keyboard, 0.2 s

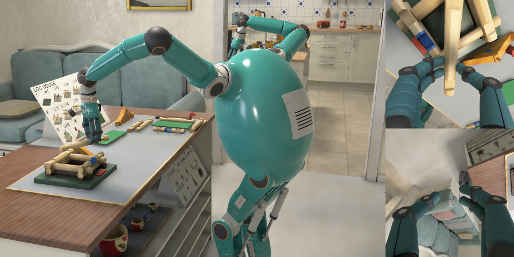R 224 384 2378, -13 95 27, -67 12 -73, 32, tips 0 -25 145, 12 24 147, -12 24 147. L -379 530 1555, -3 100 6, -61 -6 79, 17, tips 0 18 145, 12 -16 146, -12 -16 147. Base. Camera 669, 0 30 95, 100 1 0

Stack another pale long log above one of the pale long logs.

R> x1 L> a2 f1 e8 x15
